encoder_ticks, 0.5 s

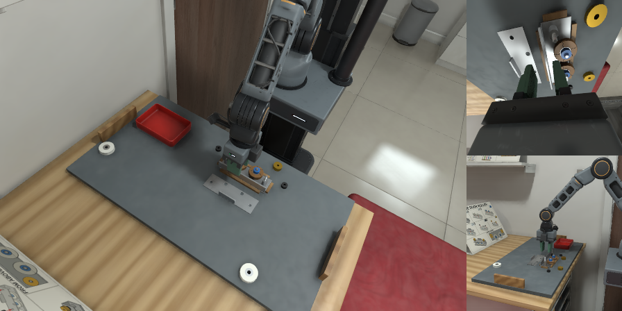R joints -9 30 108 0 41 -81, 495 68 84, 1 0 -100, -100 0 -1, 30. Torso joints 461. Camera 948 244 726, -57 -25 -78, -52 84 12
1947,2387,3280,2050,2518,1123,30,461

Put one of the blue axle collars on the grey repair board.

1953,2343,3390,2050,2455,1117,30,461
